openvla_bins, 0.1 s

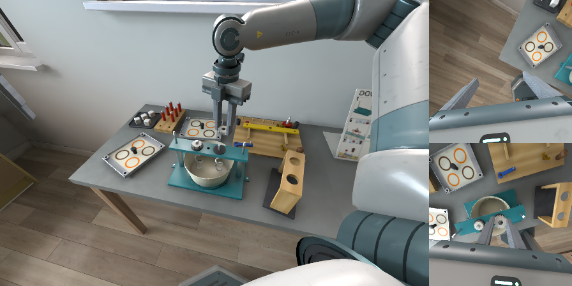R 30 -48 522, 0 71 70, 80 42 -43, 33. L -592 -61 429, 0 72 69, 93 -26 27, 128. Base. Head -22 44. Camera 568, 0 -72 -70

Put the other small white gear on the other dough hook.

127 134 132 128 129 129 43 128 128 128 128 128 128 255 128 128 128 128 128
